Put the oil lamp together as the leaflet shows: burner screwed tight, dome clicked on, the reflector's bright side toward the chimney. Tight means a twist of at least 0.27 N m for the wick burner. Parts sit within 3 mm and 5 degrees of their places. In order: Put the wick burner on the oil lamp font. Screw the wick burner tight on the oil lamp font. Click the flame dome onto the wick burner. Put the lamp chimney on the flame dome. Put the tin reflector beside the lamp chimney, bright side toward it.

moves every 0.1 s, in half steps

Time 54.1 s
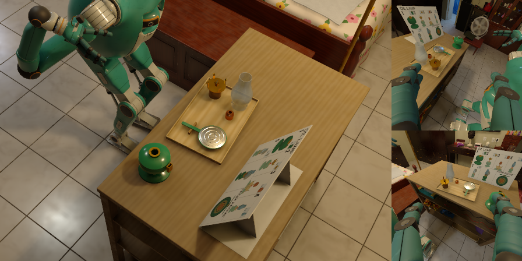C555 R439794542589545491494492400126t500425646i512574647m488574647e362839555 L531785627477544413404478515126t500575645i512426647m488426647e566827702

hold
B500499500
B501496499
B503493499
B504489498
B505485498
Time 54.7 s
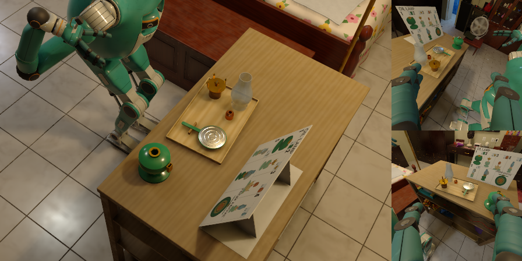C555 R438794540589545491494492401126t500425646i512574647m488574647e362839552 L531785624476544413404478515126t500575645i512426647m488426647e565827699

B506482497
B507479497
B507475496
B508472496
B509470495
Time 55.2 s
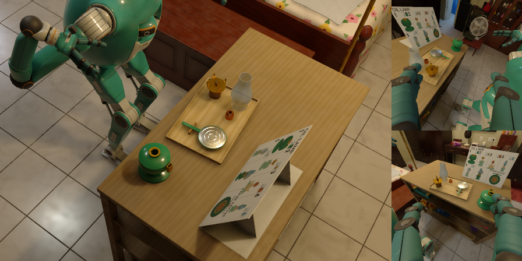C555 R434794527589545490493492401126t500425646i512574647m488574647e358839541 L528785610475544414404478517126t500575645i512426647m488426647e563827685

B511468495
B511466494
B511465494
B512463494
B512462494
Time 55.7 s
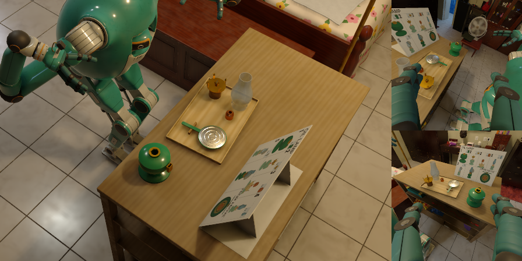C555 R428794508589545488490492401126t500425646i512574647m488574647e352839523 L523785589473544414404478519126t500575645i512426647m488426647e560827663

B512462494
B512462494
B512461494
B512462494
B512462494
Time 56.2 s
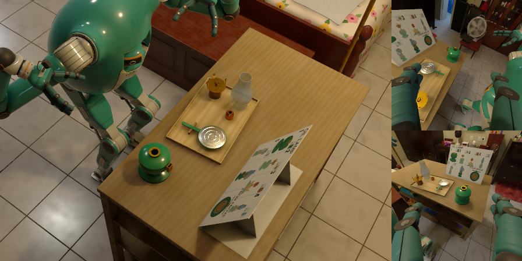C555 R420794487588545486488492401126t500425646i512574647m488574647e344839504 L517785565471544415405478521126t500575645i512426647m488426647e556827639

B512464494
B511465494
B511467495
B510469495
B509472496
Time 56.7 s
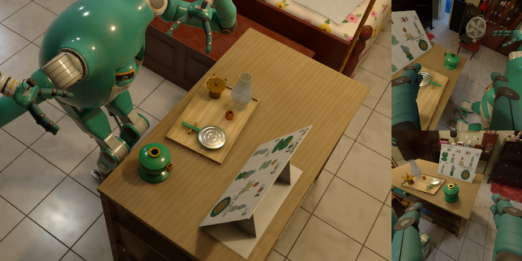C555 R413794468588545484486492401126t500425646i512574647m488574647e338839487 L512785545470544416405478523126t500575645i512426647m488426647e552827617

B508475496
B507478496
B506481497
B505484498
B504487498
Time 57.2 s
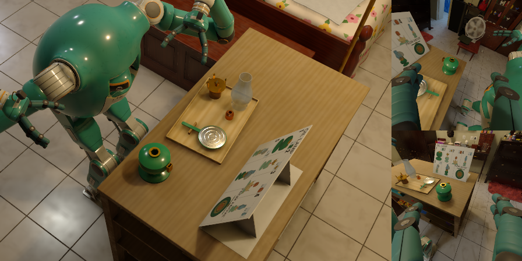C555 R408794456588545483485492401126t500425646i512574647m488574647e333839476 L508785532469544416405478524126t500575645i512426647m488426647e550827604

B503491498
B502495499
hold
hold
hold
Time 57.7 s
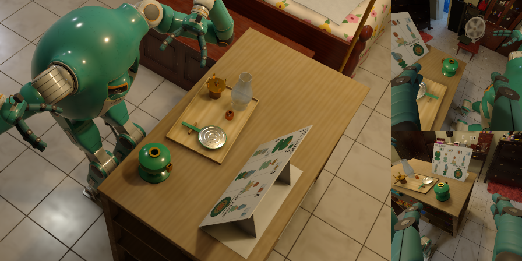C555 R407794454588545483485492402126t500425646i512574647m488574647e332839474 L508785529468544416405478524126t500575645i512426647m488426647e549827601

hold
hold
E504499
E524495
E555488
E587481
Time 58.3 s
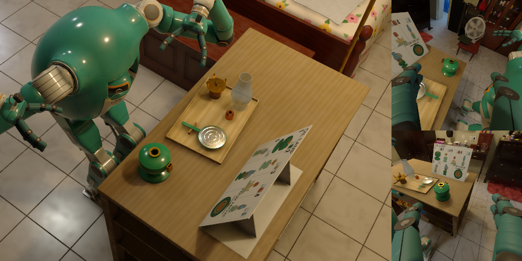C555 R407794454588545483485492402126t500425646i512574647m488574647e332839474 L508785529468544416405478524126t500575645i512426647m488426647e549827601

E609477
E612476
E597479
E564486
hold
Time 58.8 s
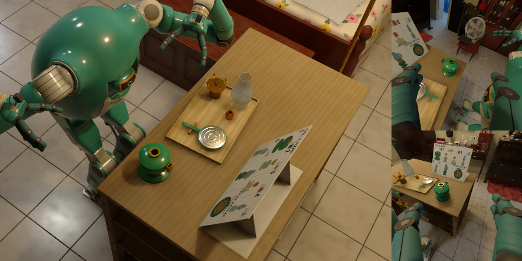C555 R407794454588545483485492402126t500425646i512574647m488574647e332839474 L508785529468544416405478524126t500575645i512426647m488426647e549827601

hold
hold
hold
hold
hold
R509508482501496497500 L510512508507496507500t500497500i500503500m500503500
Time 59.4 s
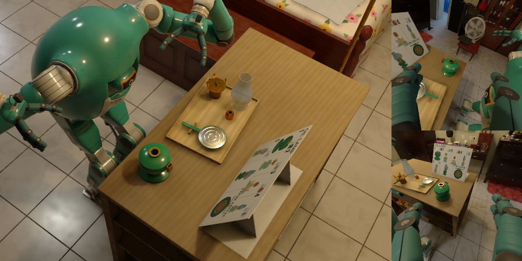C555 R407794454588545483485492402126t500425646i512574647m488574647e332839474 L508785529468544416405478524126t500575645i512426647m488426647e549827601

R521516464502492496500 L521524517517488518500t500489500i500511500m500511500
R540532453503486493500 L532536526529478528500t500488500i500512500m500512500
R557548452503482491500 L539542532540470538500t500489500i500511500m500511500
R571558459504478488500 L540544533547462543500t500492500i500511500m500511500
R580564472505478487500e559562491 L539544532549454544500t500494500i500511500m500511500
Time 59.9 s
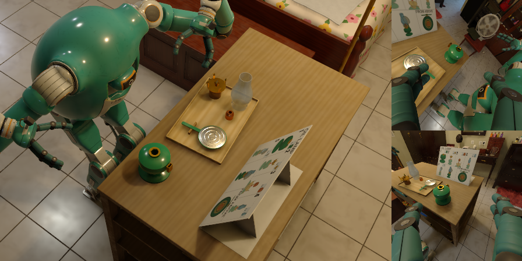C555 R420804443592539497499496400126t500425646i512574647m488574647e344850467 L516795536471559424414449493102t500561646i512441647m488441647e547826614

R585568490505478487500 L538542530552448544500t500495500i500511500m500511500
R584568506505476487500 L536538528551444543500t500495500i500511500m500511500
R582566521505476487500 L535536527550440538500t500493500i500511500m500511500
R577568532505476487500 L532538526549436537500t500492500i500511500m500511500
R572572528504474485500 L532536526549432532500t500491500i500512500m500512500e487422555
